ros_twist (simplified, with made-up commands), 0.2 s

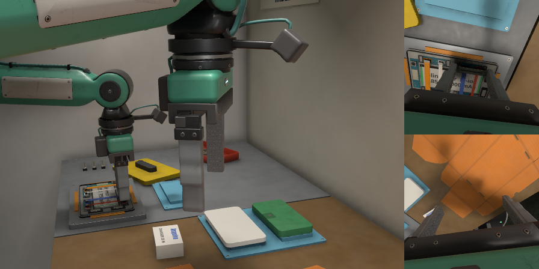R 530 10 194, 0 0 -100, 0 -100 0, 110. L 282 348 39, 1 0 -100, 48 -88 0, 55. Base. Camera 622 -423 353, -21 95 -24, 98 21 -3

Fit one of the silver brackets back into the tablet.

right_twist: {linear: {x: 0.000, y: 0.000, z: 0.000}, angular: {x: 0.00, y: 0.00, z: 0.00}}
right_gripper: {position: 0.110}
left_twist: {linear: {x: 0.002, y: -0.003, z: -0.034}, angular: {x: 0.00, y: 0.00, z: 0.00}}
left_gripper: {position: 0.041}
cmd_vel: {linear: {x: 0.000, y: 0.000}, angular: {z: 0.00}}
